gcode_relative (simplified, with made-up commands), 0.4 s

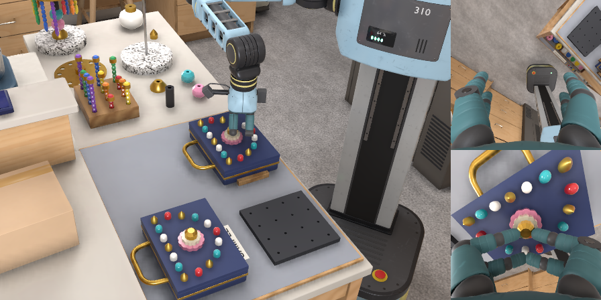R 399 -276 76, 0 0 -100, -91 -41 0, 13, tips 19 -15 109, 19 15 109, -19 6 104, -19 -6 104. L 473 234 343, 0 0 -100, 0 -100 0, 112, tips 19 66 131, 19 -66 131, -19 -66 131, -19 66 131. Base. Camera 1408 128 920, -71 -31 -64, -42 90 3

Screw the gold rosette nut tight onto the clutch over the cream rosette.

T1 G91 G1 X14.8 Y-4.1 Z-0.1 A0.0 B0.0 C-49.9 S0.3
T1 M100 (thumb) 0.0 1.0 -1.0
T1 M100 (index) 0.0 -2.0 -2.0
T1 M100 (middle) 0.0 -1.1 -1.3
T1 M100 (ring) 0.0 2.4 -1.9
